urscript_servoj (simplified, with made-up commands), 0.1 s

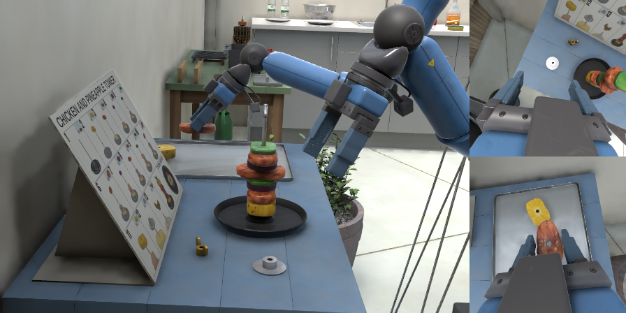R joints 13 14 94 5 -68 -8, 649 -324 93, 64 -6 -76, -8 -100 1, 55. L joints 17 9 128 6 -109 -8, 504 325 199, 46 5 -88, 10 -99 0, 94. Torso joints 680. Base. Camera 778 1197 474, -14 -94 -30, -99 14 3
right: servoj([0.2202, 0.2429, 1.6422, 0.0888, -1.1903, -0.1439])
right: rq_move(107)
left: servoj([0.3008, 0.1489, 2.2376, 0.0996, -1.9081, -0.1444])
left: rq_move(0)
set_torso([0.680])
set_base([0.000, 0.000, 0.0000])

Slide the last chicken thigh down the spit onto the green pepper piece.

right: servoj([0.1942, 0.2326, 1.6784, 0.0712, -1.2149, -0.1140])
right: rq_move(113)
set_base([0.000, 0.000, -0.0001])
